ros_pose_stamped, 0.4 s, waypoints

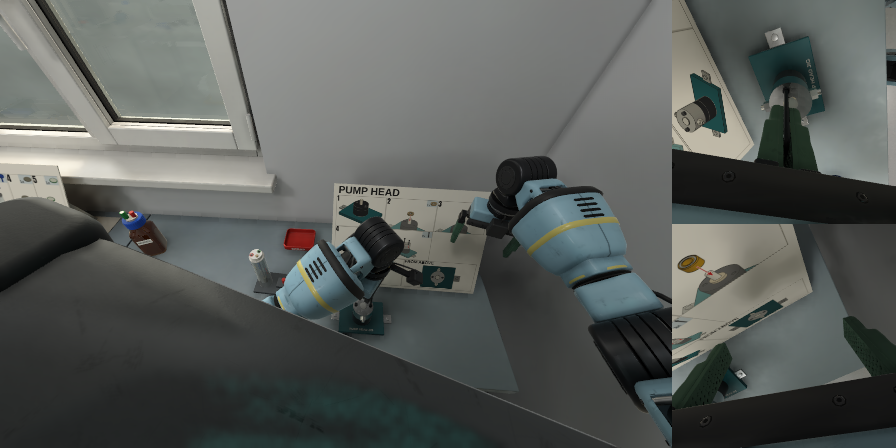R 583 -147 205, 1 0 -100, 0 -100 0, 110. L 394 70 129, 1 0 -100, -98 22 -1, 4. Base. Head 22 48. Camera 83 29 721, 62 25 -74, 37 -93 0
right_pose: {position: {x: 0.5825, y: -0.1469, z: 0.2054}, orientation: {x: 1.000, y: 0.000, z: 0.005, w: 0.002}}
right_gripper: {position: 0.1100}
left_pose: {position: {x: 0.3942, y: 0.0704, z: 0.1285}, orientation: {x: -0.625, y: 0.781, z: -0.004, w: 0.005}}
left_gripper: {position: 0.0037}
base: {forward: 0.0000, left: 0.0000, turn_left: 0.000}
head: {pan: 0.384, tilt: 0.839}

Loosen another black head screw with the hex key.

right_pose: {position: {x: 0.5826, y: -0.1466, z: 0.2050}, orientation: {x: 1.000, y: 0.000, z: 0.005, w: 0.002}}
left_pose: {position: {x: 0.3976, y: 0.0693, z: 0.1352}, orientation: {x: -0.474, y: 0.881, z: -0.002, w: 0.005}}
left_gripper: {position: 0.0001}
